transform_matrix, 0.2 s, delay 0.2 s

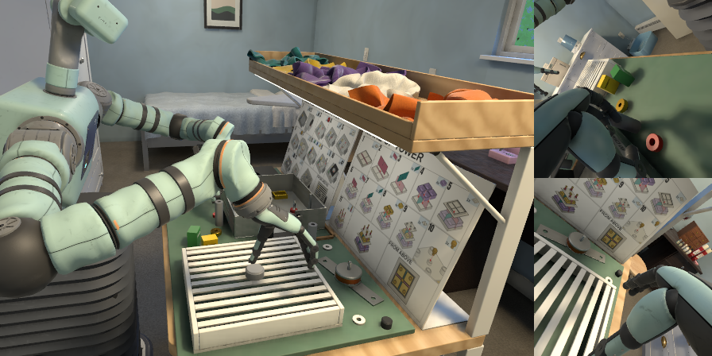R 487 -450 146, 0 0 -100, 97 -26 0, 81, tips 13 -10 103, 18 89 104, 3 90 105. L 440 -21 62, 10 -11 -99, 32 95 -7, 21, tips 13 -16 91, 13 -63 92, 5 -37 63. Base. Camera 296 -978 521, 27 89 -37, 96 -27 4
right matrix: 0.261 0.965 0.000 0.487 0.965 -0.261 0.001 -0.450 0.001 -0.001 -1.000 0.146; gripper: 0.081; thumb: 0.013 -0.010 0.103; index: 0.018 0.089 0.104; middle: 0.003 0.090 0.105
left matrix: -0.943 0.316 0.100 0.440 0.305 0.946 -0.111 -0.021 -0.130 -0.074 -0.989 0.062; gripper: 0.021; thumb: 0.013 -0.016 0.091; index: 0.013 -0.063 0.092; middle: 0.005 -0.037 0.063
base: 0.000 0.000 0.000

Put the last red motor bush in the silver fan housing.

right matrix: 0.261 0.965 -0.001 0.487 0.965 -0.261 -0.001 -0.450 -0.001 -0.001 -1.000 0.146
left matrix: -0.943 0.317 0.101 0.440 0.306 0.946 -0.111 -0.020 -0.130 -0.074 -0.989 0.028; gripper: 0.022; thumb: 0.013 -0.015 0.091; middle: 0.005 -0.037 0.062
